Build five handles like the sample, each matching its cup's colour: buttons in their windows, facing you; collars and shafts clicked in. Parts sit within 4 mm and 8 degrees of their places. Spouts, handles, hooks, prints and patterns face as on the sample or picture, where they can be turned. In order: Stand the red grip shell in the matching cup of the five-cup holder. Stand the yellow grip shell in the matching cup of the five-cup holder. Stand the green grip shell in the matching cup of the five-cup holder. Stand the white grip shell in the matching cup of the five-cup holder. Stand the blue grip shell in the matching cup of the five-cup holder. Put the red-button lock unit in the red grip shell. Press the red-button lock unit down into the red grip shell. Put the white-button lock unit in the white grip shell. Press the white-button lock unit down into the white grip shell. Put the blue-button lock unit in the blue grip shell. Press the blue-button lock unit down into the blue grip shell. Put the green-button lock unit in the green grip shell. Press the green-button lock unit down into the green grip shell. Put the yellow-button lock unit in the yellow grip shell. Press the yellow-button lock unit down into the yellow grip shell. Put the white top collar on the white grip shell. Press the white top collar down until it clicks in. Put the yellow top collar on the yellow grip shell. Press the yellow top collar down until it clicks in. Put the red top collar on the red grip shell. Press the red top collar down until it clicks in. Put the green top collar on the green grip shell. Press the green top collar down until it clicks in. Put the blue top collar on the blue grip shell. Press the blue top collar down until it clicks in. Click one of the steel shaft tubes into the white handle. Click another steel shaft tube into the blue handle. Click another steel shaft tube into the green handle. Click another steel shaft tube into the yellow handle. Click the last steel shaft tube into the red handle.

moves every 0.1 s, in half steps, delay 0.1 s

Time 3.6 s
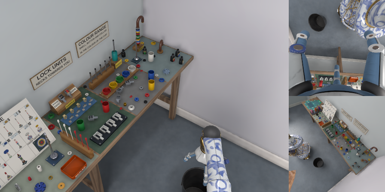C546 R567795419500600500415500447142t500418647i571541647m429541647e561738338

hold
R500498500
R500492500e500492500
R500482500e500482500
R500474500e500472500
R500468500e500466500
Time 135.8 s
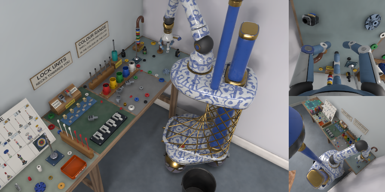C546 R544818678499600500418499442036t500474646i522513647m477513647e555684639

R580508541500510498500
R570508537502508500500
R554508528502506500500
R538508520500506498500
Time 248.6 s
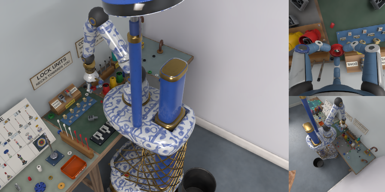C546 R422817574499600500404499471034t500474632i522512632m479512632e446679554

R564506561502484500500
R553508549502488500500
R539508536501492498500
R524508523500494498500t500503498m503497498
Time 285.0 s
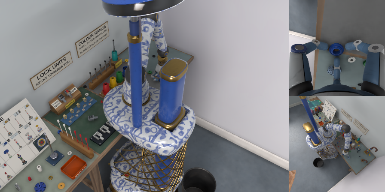C546 R530843619500600500433500574048t500468633i528516633m473516633e507705598

R500504500
hold
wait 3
Rt500505500i495498500m504497500
hold
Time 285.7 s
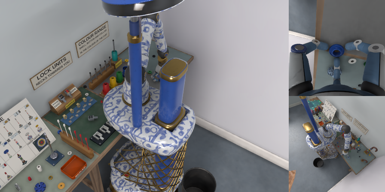C546 R530844618500600500433500574047t500468633i528516633m473516633e508705598

Rm504497500
Rt500505500i496498500m504498500
Rt500505500i496497500m504498500
Rt500499500i499499500m501500500
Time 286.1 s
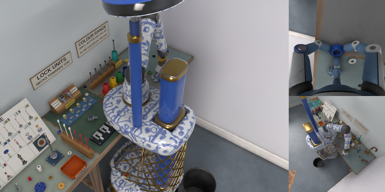C546 R530844618500600500433500574037t500473633i523513632m477513633e508706598

Rt500501499i498498499m503498499
Rt500503498i496497497m505497497
R500498500
R500494500i495498498
R498480500500498500500
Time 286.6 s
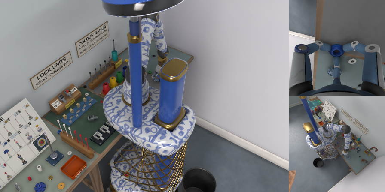C546 R530844618500600500433500574035t500474632i522512632m478512632e508705598

R494462501500496500500
R478448503500486500500
R453440509500472500500
R429444513498460500500
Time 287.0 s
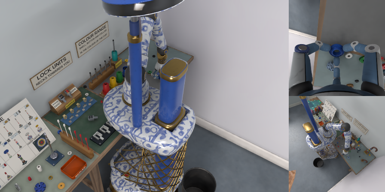C546 R528836619500600500429500571034t500474632i522513632m478512632e504699595

R413454515498452500500
R408464518500448500500
R405470517500446500500
R403476517500446500500e439484484
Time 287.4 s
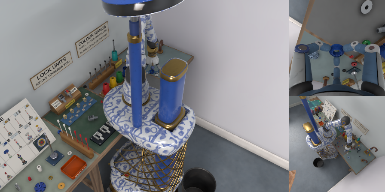C546 R508825623500600500408500538034t500474632i522513632m478512632e489690589

R403480517500444500500
R403482517500444500500
R404482519500446500500
R408486518498448500500
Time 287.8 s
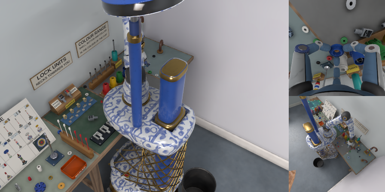C546 R487821627500600500400500497034t500474632i522513632m478512632e477688586

R415490514498452500500
R431496511500462502500
R449500508500472502500
R468502506500480502500
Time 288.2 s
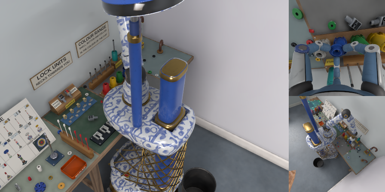C546 R472819629501600500405500468034t500474632i522513632m478512632e471688585

R484504504
hold
R498502500500500500500
R500500500
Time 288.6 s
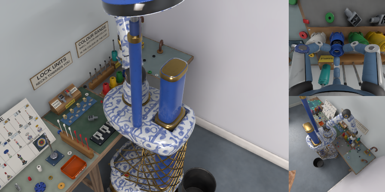C546 R467820630500600500409500459034t500474632i522513632m478512632e470689586

hold
hold
hold
R503502497i496497498
R505506495
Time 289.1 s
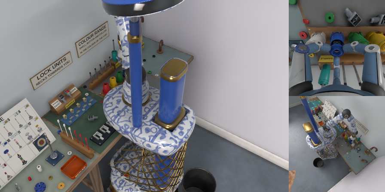C546 R467820630500600500409500459034t500474632i522513632m478512632e470689586

R503510495
R502514500
R500516500
R500516500
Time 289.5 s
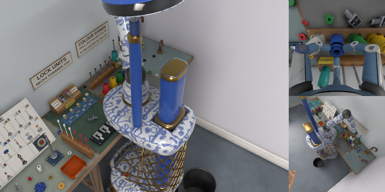C546 R468822630500600500409500459034t500474632i522512632m478512632e470691587

hold
hold
hold
Ri497498499m503498499
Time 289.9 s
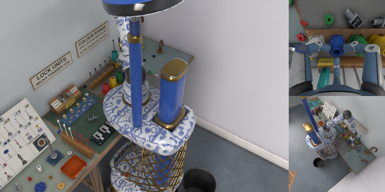C546 R468824630500600500409500459036t500473633i522513632m477512633e470691588

Rt500501500i499499500m501499500
Rt500499500i501500500m499500500
Rt500498500i501501500m499501500
Rt500498500i502501500m498501500
Rt500498500
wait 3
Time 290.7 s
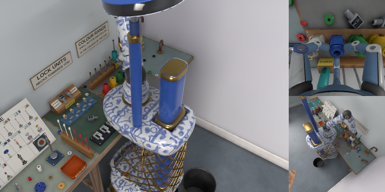C546 R468824630500600500409500459040t500472632i524514633m476513633e470691588

R500492500
R500484500
R500480500
R500480500m500501500
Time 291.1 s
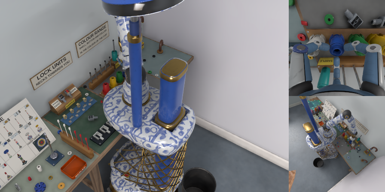C546 R468822629500600500409500459040t500471632i524514633m476513633e471690587

R500488500
Ri501501500
hold
hold
Rt500506500i496497500m504497500
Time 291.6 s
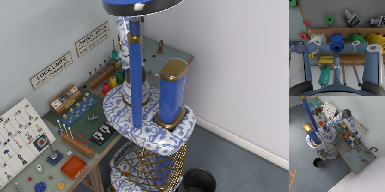C546 R468820629500600500409500459041t500471632i525514633m476514633e471689585

Ri496497500
Ri496497500m504497500
Rt500503500i495498500m504498500
Ri495498500m505498500
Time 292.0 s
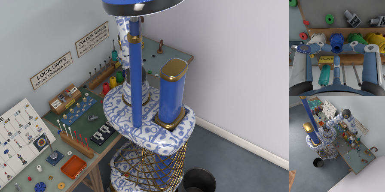C546 R468820629500600500409500459030t500477633i520511633m480511633e471689586

Rt500503500i495498500m505498500
Rt500503500i496497500m504498500
Rt500504500i496497500m504497500
Rt500504500i496497500m504497500
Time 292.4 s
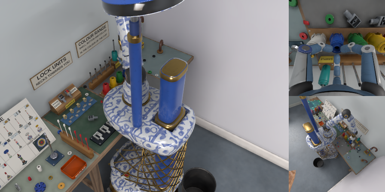C546 R468820629500600500409500459020t500480633i515509633m485509633e471689586

Rt500504500i495497500m504497500
Rt500504500i495498500m505498500
Rt500504500i495497500m505498500
Rt500505500i495497500m505497500
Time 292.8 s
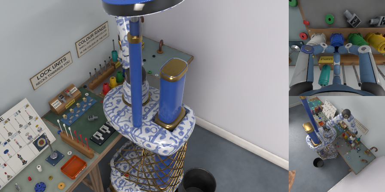C546 R468820629500600500409500459009t500485633i510506633m490506633e471689586

Rt500505500i495497500m505497500
Rt500505500i496498500m504497500
Rt500505500
Rt500505500
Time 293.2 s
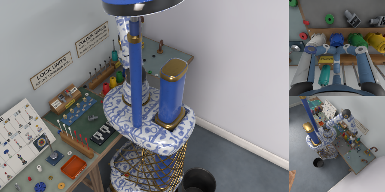C546 R468820629500600500409500459000t500491633i507503634m493503634e471689586

Rt500502498i495498496m505498496
Rt500503497i494497495m506497495
Ri494497496m506496496
Ri494497496m506497496
hold
R498504500
R498508500
R500514500
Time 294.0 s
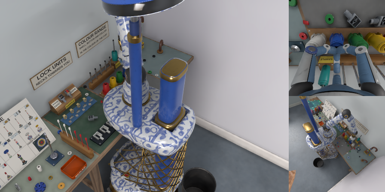C546 R468821630500600500409500459000t500492633i507503634m494503634e471689586

R500516500
R502518500
R502524500
R502528500i494499498
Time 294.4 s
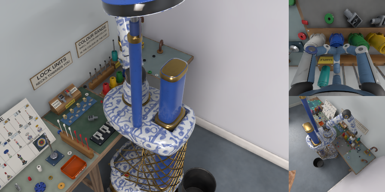C546 R468822630500600500409500459000t500493631i506502632m494503632e471690587

R500528500i495498499
hold
hold
R502510500t500501501i496499500m503498500
R502494500t500496502i502502501m497502501
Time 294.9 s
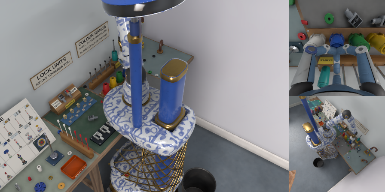C546 R468822630500600500409500459000t500492631i506502632m494503632e471690587

R500488498t500490502i509506501m491505501
R499482502t500489502i510507500m489506500
R493472520500496500500t500492500
R483464539500494500500e486496493
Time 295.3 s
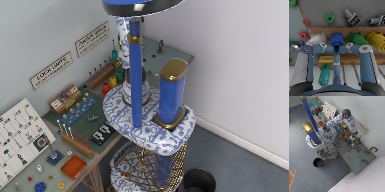C546 R468819630500600500409500459017t500482634i514508633m486508633e471689586

R470462556500494500500i502501500
R456464564500492500500
R440464551500490500500
R426466528502490500500
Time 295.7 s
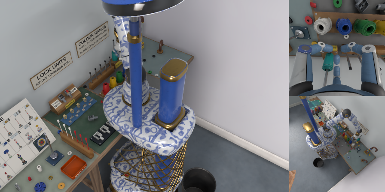C546 R460811643500600499411500454023t500480633i517510633m483509633e468690586

R424470502502490500500
R431478486500492500500
R446488482500496502500
R463498484500496502500
